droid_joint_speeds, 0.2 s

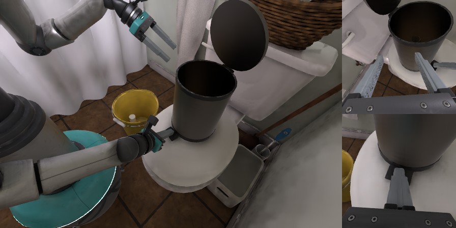R joints 6 -2 -35 61 -138 16 -46, 397 121 446, 57 60 -56, 73 -68 1, 0. L joints -16 16 30 128 48 -71 150, 382 295 690, 78 -20 -60, -30 -95 -7, 68. Torso joints 48. Camera 365 -201 966, 5 62 -78, 100 -1 6

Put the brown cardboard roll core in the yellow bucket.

[0.00, 0.00, 0.00, 0.00, 0.00, 0.00, 0.00, 1.00, 0.94, 0.49, -0.72, -0.15, -0.11, -0.86, 0.47, 0.15, 0.000]
